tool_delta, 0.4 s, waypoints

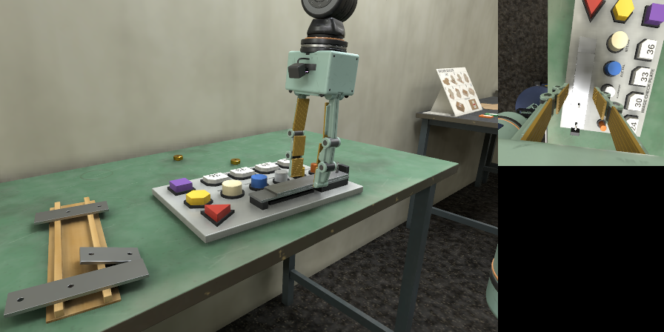R 126 237 701, -8 100 -5, -56 0 83, 66. Base. Camera 1153, 0 31 95, 100 0 0

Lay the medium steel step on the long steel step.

R516497479500501501500 B500500500
